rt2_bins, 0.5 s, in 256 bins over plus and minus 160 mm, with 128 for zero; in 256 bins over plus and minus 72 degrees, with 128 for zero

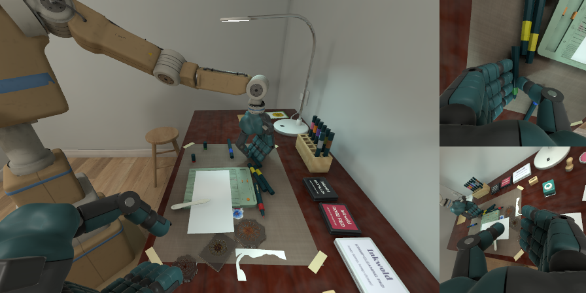R 715 144 205, 20 80 -57, 60 -56 -57, 36, tips 0 -33 180, 43 29 184, 14 29 184, -14 29 184, -43 29 184. L 501 670 37, 0 0 -100, -42 -91 0, 6, tips 0 21 178, 43 -11 183, 14 -11 183, -14 -11 183, -43 -11 183. Camera 909 108 485, -63 58 -52, 69 73 -2

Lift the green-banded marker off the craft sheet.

0 128 128 128 128 128 128 197 128 128 128 128 128 128 128 128 128 128 128 128 128 128 128 127 128 145 128 128 128 255 128 128 128 128 128 128 128 128 128 128 128 128 128 128 128
